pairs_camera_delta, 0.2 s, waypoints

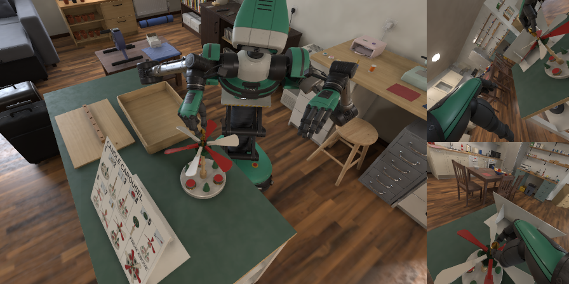R -39 -35 769, 28 79 54, -53 60 -60, 1, tips 15 36 123, 16 59 125, 7 45 62, -10 43 56, -22 42 51. L 318 -42 755, -11 92 39, 69 -21 69, 96, tips 15 12 123, 21 -106 124, 4 -106 125, -13 -107 122, -28 -104 102. Base. Camera 834, 2 -67 -74

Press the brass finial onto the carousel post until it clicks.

R: position x=+0 y=+5 z=+5 rotation rx=-0.1 ry=+0.2 rz=-0.1 grip=-1 thumb thumb_x=+4 thumb_y=+29 thumb_z=-14 index index_x=+6 index_y=-30 index_z=-15 middle middle_x=+0 middle_y=+0 middle_z=+0 ring ring_x=+0 ring_y=+0 ring_z=+0 little little_x=+1 little_y=-1 little_z=+1 | L: position x=+0 y=+0 z=+0 index index_x=+0 index_y=+0 index_z=+0 middle middle_x=+0 middle_y=+0 middle_z=+0 | base forward=+0 left=+0 turn_left=+0.0
